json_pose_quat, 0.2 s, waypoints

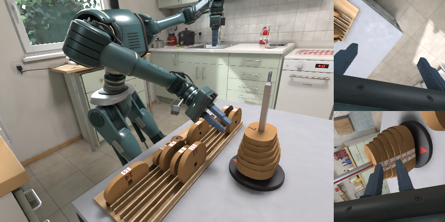R 524 -334 148, 78 -33 -53, -49 21 -85, 24. L 463 176 342, 0 0 -100, 0 100 0, 110. Base. Camera 517 -852 433, -29 86 -41, 96 28 -8
{"right": {"position": [0.524, -0.334, 0.148], "rotation": [0.267, -0.484, 0.730, -0.402], "gripper": 0.024}, "left": {"position": [0.463, 0.176, 0.342], "rotation": [0.000, 0.000, -1.000, 0.000], "gripper": 0.110}, "base": [0.000, 0.000, 0.000]}

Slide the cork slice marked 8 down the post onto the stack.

{"right": {"position": [0.505, -0.343, 0.145], "rotation": [0.223, -0.506, 0.762, -0.338]}, "left": {"position": [0.463, 0.176, 0.343]}}
